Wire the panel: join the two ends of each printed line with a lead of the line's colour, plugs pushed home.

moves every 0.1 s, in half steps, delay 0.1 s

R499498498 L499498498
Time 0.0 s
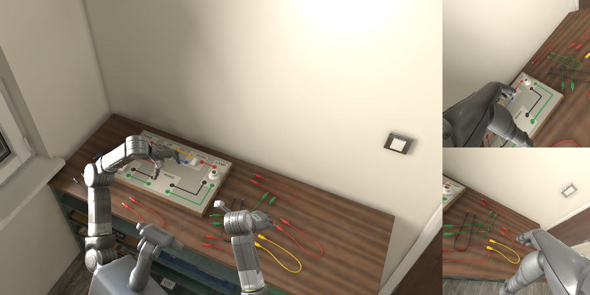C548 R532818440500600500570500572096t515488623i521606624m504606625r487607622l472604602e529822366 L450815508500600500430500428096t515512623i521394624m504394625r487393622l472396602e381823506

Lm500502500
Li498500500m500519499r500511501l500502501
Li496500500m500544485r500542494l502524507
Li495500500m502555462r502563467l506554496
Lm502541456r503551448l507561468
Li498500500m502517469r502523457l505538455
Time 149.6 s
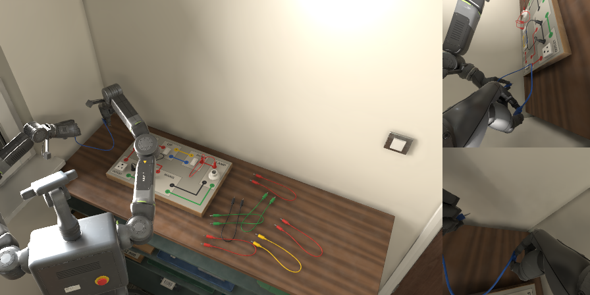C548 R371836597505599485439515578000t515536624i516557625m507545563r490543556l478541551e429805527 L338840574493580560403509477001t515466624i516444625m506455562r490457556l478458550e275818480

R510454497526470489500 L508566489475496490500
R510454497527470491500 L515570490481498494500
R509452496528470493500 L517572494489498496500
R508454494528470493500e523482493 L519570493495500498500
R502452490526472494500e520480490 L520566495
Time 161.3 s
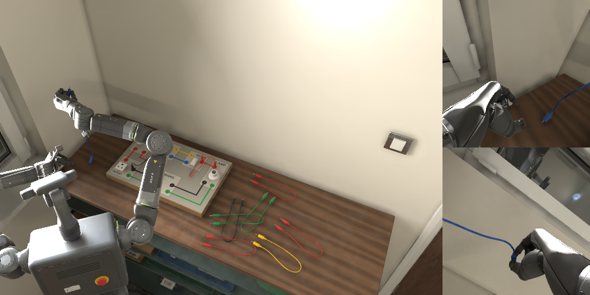C548 R345780580495509600400501495000t515536624i516557625m507545563r490543556l478541551e445787515 L329861556543577548574500433018t515476624i515430625m506457574r490460566l478461560e265812470

hold
hold
L512504510485502505500t500503500i500497500
L523512524471504513500
L533514535462506517500
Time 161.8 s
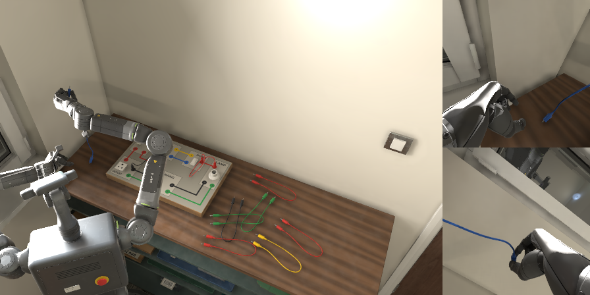C548 R344780580495508600400501495000t515536624i516557625m507545563r490543556l478541551e445787515 L329861557542580544574498433020t515478624i515428625m506457574r490460566l478461560e269810473

L535518534460506518500
L534516532460506518500
L533518530462508519500
L532518529464508518500
L533520530464510518500
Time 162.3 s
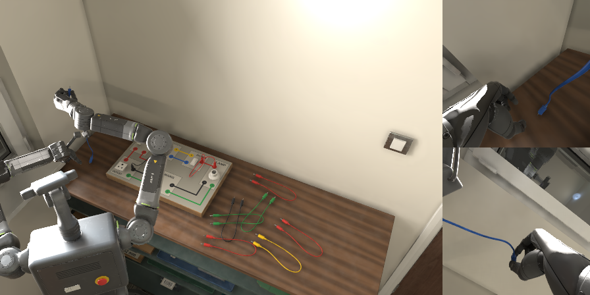C548 R345780580495509600400501495000t515536624i516557625m507545563r490543556l478541551e445787515 L337867564530594513571487431022t515479624i515427625m506457574r490460566l478461560e287809485

L536522531468508516500
L536524531473508513500
L533526526
L529522521495502503500e549536522
L517514512e524528512
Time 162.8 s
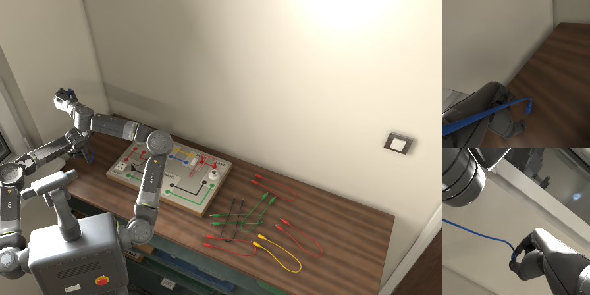C548 R345780580495509600400500495000t515536624i516557625m507545563r490543556l478541551e445787515 L345873571520598491569479430022t515479624i515427625m506457574r490460566l478461560e306815494

hold
hold
hold
hold
hold
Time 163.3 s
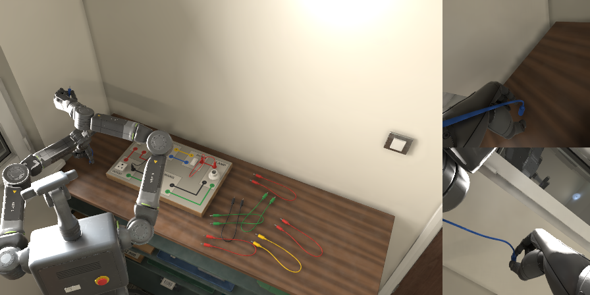C548 R345780580495509600400501495000t515536624i516557625m507545563r490543556l478541551e445787515 L347874572520598491569479431022t515479624i515427625m506457574r490460566l478461560e307817494

hold
R499498498 L497498499
hold
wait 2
L503504501501500497500t500496500i500503500
L504510504501500493500t500494500i500504500e500522504
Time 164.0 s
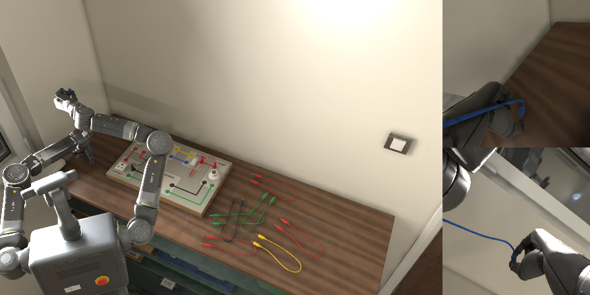C548 R345780580495509600400501495000t515536624i516557625m507545563r490543556l478541551e445787515 L347874572520598491569479431022t515479624i515427625m506457574r490460566l478461560e307817494

L504508504
L501502502t500495500i500504500
L499498498502500499500t500496500
Lt500496500i500504500
Lt500496500i500504500
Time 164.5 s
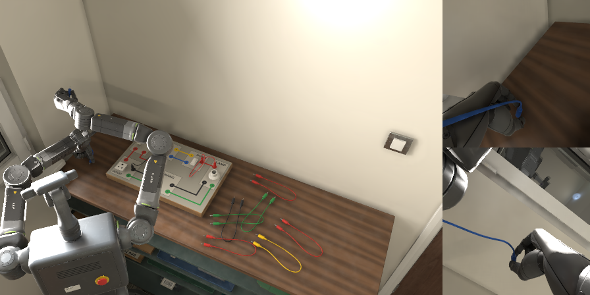C548 R345780580495509600400501495000t515536624i516557625m507545563r490543556l478541551e445787515 L348876573523597492568478430012t515471624i515433625m506457574r490460566l478461560e306820495

Lt500496500i500504500
Lt500496500i500504500
Lt500496500i500504500
Lt500496500i500504500
Lt500496500i500504500
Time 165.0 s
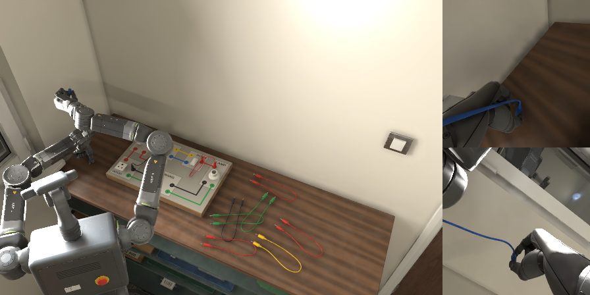C548 R345780580495509600400500495000t515536624i516557625m507545563r490543556l478541551e445787515 L347876573523597492568478430003t515465625i516438625m506457574r490460566l478461560e306820495

Lt500499500i500501500
Lt500493498i501507498m500500499r500500499l500500499
Lt501487496i502512496m500500497r500500497l501500497
Lt501484495i502515495
Lt501485495m500500497r500500497l501499497
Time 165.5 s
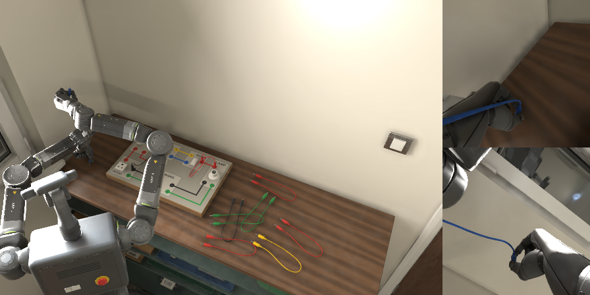C548 R345780580495509600400500495000t515536624i516557625m507545563r490543556l478541551e445787515 L347876573523597492568478430000t515463625i516440625m506456572r490460564l479461558e306820495

Lm500500497r500500497l501500497
Lm500500497r500500497
Lm500500497r500500497l500500498
hold
Rt503523491i504478490 L498494496m500500497r500499497l500500498
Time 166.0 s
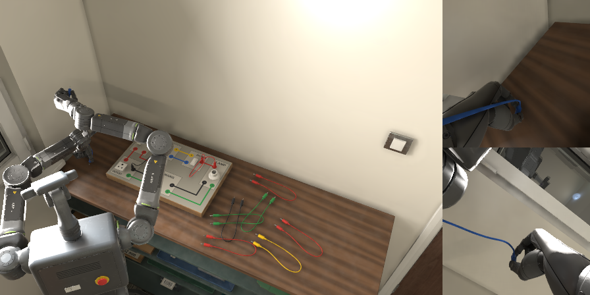C548 R345780580495509600400500495000t515536624i516557625m507545563r490543556l478541551e445787515 L347876573523597492568478430000t515463624i516440625m507456568r490460560l479461554e306820495

Rt502520493i503480492 L496488493
Rt502518494i503482493 L496480487m500500497l500499498e488504499
Rt502517494i503483493 L495476485m500500497r499499498e485506496
R504496494494506501500t502516495i503484494 L494474483e485502496
R512494487482516500500t502515495i503485494 L491470482
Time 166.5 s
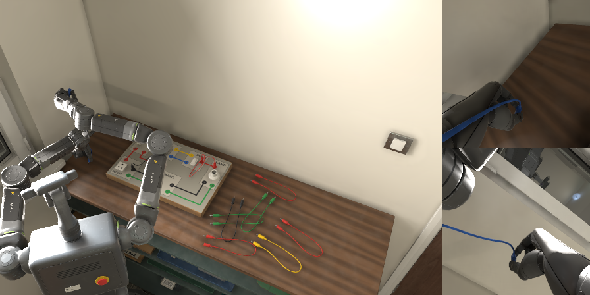C548 R345780580495509600400500495001t515536624i516558625m507545563r490543556l478541551e445787515 L347873572523597492568478430000t515463624i516440625m507456564r490459557l479460552e303819494

R521494483473524500500 L491466478m500499499r500498499l500499499
R521494480469528500500t502514495i502486495 L490462476504498498500
R524496481468530503500 L487460475507494496500
R522498482468530503500 L488460472509492496500
R523498484467530505500 L487458473509492496500
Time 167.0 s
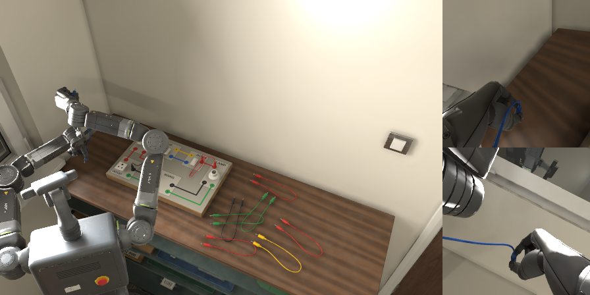C548 R351780577514531594401500515001t515536624i516558625m507545563r490543556l478541551e441780511 L344865567525597495570479431000t515463624i516440625m507455563r490457556l478458551e297815491

R523500484468528507500 L487456471511492495500
R526502485469528509500e478482487 L487458471511492495500
R524506486471528510500 L487456471512492496500
R525506487470530511500 L487456471512492496500
R523508488471530513500 L487456471512492496500e470474475
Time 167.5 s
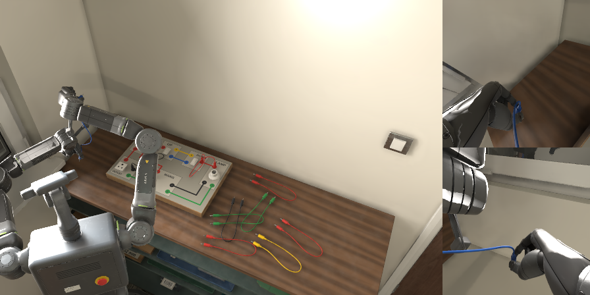C548 R357782573531555577407500537001t515536624i516558625m507545563r490543556l478541551e436777509 L342855561528596506573482434000t515463624i516440625m507455563r490457556l478458551e288810486

R523510488471528514500 L487458471511492495500
R521514489472528516500 L487458471509492496500
R522516491472528516500 L487458469510492497500
R521518492473530518500 L487456469512492496500
R520520495476530519500 L487458469512492496500
